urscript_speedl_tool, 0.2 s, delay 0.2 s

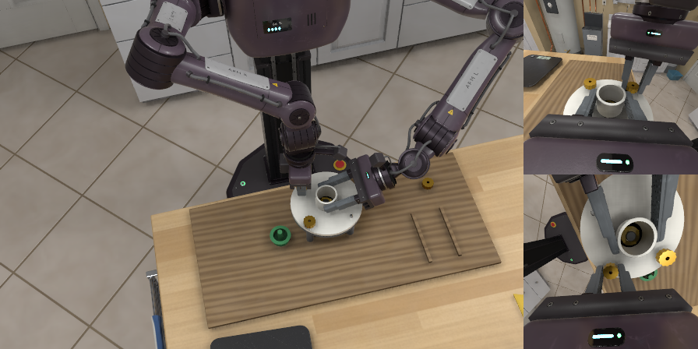R -11 1262 749, 0 100 0, -3 0 -100, 27. L 45 1253 709, -93 34 -16, -17 0 98, 49. Base. Camera 1366, -7 85 52, 100 8 0

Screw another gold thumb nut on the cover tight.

speedl(in_tool([-0.002, -0.003, 0.000, 0.00, 0.00, 2.25]), a=5) # right
rq_move(255) # right
speedl(in_tool([0.000, 0.000, 0.000, 0.00, 0.00, 0.00]), a=5) # left
rq_move(163) # left
set_base([0.000, 0.000, 0.00])
